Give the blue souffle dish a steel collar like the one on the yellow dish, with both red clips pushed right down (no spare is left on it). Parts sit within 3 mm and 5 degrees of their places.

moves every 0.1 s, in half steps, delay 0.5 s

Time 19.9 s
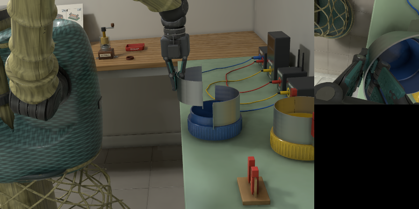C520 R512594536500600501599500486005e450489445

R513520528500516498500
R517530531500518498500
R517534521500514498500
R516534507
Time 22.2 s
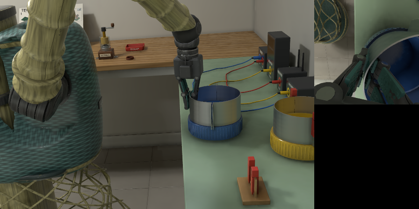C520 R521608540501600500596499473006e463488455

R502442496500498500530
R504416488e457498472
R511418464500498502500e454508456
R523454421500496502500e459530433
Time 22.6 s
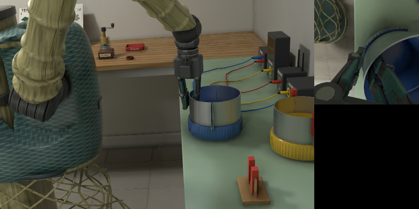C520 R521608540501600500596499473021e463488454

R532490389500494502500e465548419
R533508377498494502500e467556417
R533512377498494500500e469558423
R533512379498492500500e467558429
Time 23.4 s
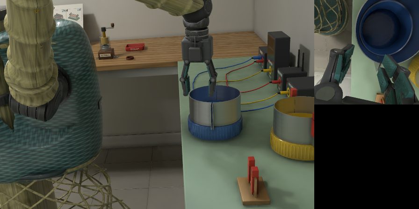C520 R528591514500600501598500479059e446500430

R533514377496492498500e478552459
R535514377498494498500e481548465
R534518381498494500500e487546470
R530530389e493544474
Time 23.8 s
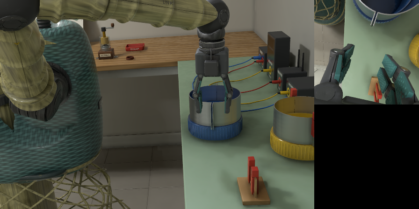C520 R535593487500600502599501484059e438513416

R526538405496496500500e497536480
R519538431e501528486
R512528460
R505514482
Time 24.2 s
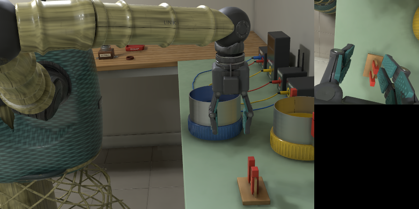C520 R542595460500600501599500490059e434525408

hold
hold
hold
hold
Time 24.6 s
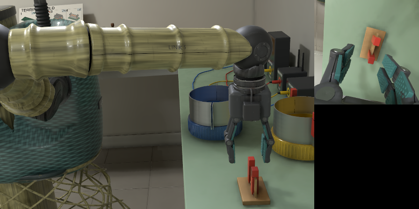C520 R547603441499600501600501492059e434532405

hold
R500498504
hold
hold
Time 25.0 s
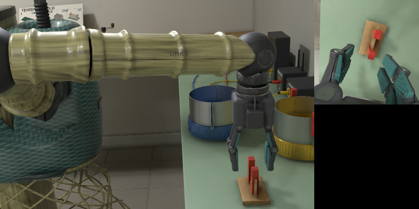C520 R548604440500600500600500492059e434532404

hold
R506514510500496500474
R513528518500492500500
R511534516500494500500
R504532508
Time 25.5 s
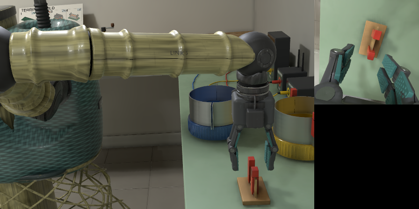C520 R548604440500600500600500492059e434531405

R500520502
hold
hold
R498498502500500500466
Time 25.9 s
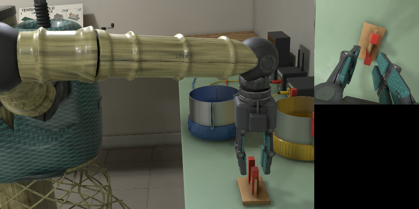C520 R550609443500600500600500496033e437531406

hold
hold
hold
hold
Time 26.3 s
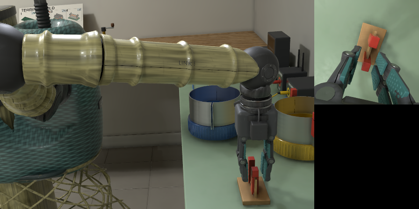C520 R550612443500600500600500496033e438532405

hold
R500478502
R500452502e490490502
R500428502e488486504
R500416500
R500404504500500500500
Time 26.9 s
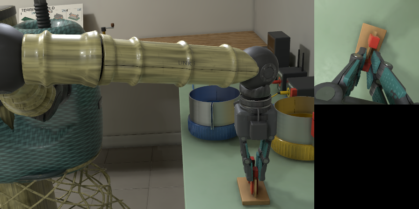C520 R550612443500600500600500496013e438532405

R499400514
R494412542500502500500e500478512
R489430572500504500500e510490508
R484458595500506500500e518488511
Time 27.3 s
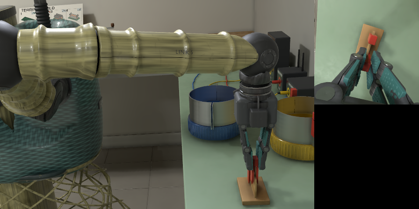C520 R550600443500600500600500496013e435528407

R482478611500506502500e527490513
R480488619500506502500e529480521
R480492619502506500500e527464531
R480492617502508500500e525454539
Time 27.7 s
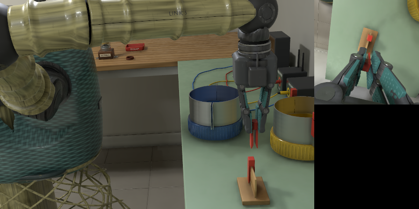C520 R549580449501600500600499495013e435522410

R480492617502508500500e528452545
R480496619502506500500e530452549
R480500617502506500500e532452551
R482512609502506500500e534460551
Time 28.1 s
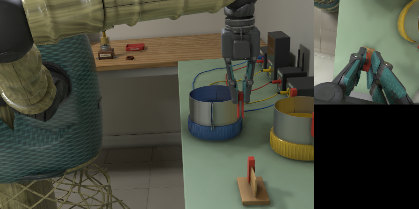C520 R545575473500600499600500490013e441517415

R484524599
R489530572502502500500
R494528546
R495518522
